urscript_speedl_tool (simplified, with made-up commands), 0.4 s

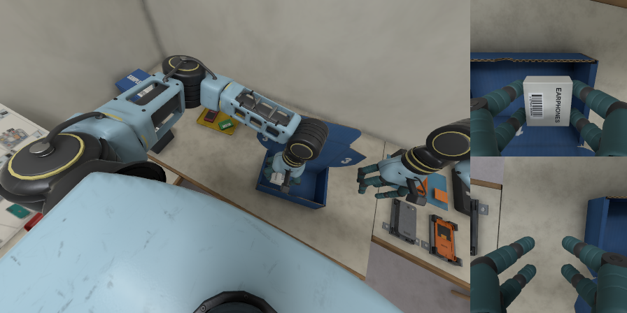R 399 455 129, -3 99 -12, -95 0 31, 29, tips 19 -23 131, 19 22 131, -19 23 131, -19 -23 131. L 147 498 182, -2 100 1, -94 -2 33, 44, tips 19 29 131, 19 -31 131, -19 -31 131, -19 29 131. Base. Head 29 63. Camera 601, 0 89 45, 100 0 0

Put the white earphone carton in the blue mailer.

right: speedl(in_tool([0.000, 0.000, 0.000, 0.00, 0.00, 0.00]), a=5)
right: rq_move(188)
right: set_thumb([0.000, 0.000, 0.000])
right: set_index([0.000, 0.000, 0.000])
right: set_middle([0.000, 0.000, 0.000])
right: set_ring([0.000, 0.000, 0.000])
left: speedl(in_tool([0.002, -0.010, 0.125, 0.00, 0.00, 0.00]), a=5)
left: rq_move(189)
left: set_thumb([0.000, 0.000, 0.000])
left: set_index([0.000, 0.000, 0.000])
left: set_middle([0.000, 0.000, 0.000])
left: set_ring([0.000, 0.000, 0.000])
set_base([0.000, 0.000, 0.000])
set_head([0.00, 0.00])
